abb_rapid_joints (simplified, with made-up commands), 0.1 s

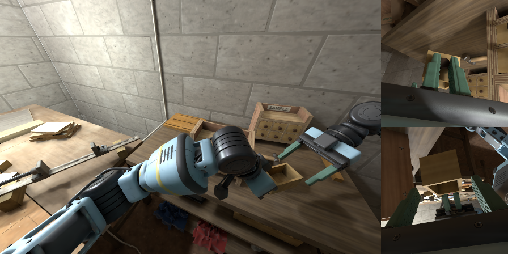R joints 122 74 -92 99 138 -84 -81, 437 -315 1016, -18 71 -68, -97 -25 0, 80. L joints 93 -6 -65 99 57 -82 16, 411 -210 986, 15 -60 -79, 97 25 -1, 14. Torso joints 404. Base. Head -1 35. Camera 203 -2 1327, 82 -2 -57, -2 -100 0
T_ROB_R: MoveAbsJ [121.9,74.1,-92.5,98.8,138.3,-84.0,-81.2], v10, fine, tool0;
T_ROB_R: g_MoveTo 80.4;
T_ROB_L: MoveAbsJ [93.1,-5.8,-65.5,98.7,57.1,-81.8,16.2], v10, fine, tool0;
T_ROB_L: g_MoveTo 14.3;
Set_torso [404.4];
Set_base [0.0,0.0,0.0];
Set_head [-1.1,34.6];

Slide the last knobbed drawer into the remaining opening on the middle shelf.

T_ROB_R: MoveAbsJ [125.5,77.0,-91.8,98.0,138.3,-87.5,-78.3], v200, fine, tool0;
T_ROB_L: MoveAbsJ [93.0,-5.5,-65.4,99.3,57.0,-81.9,16.5], v30, fine, tool0;
T_ROB_L: g_MoveTo 0.0;
Set_base [-0.2,0.1,0.0];
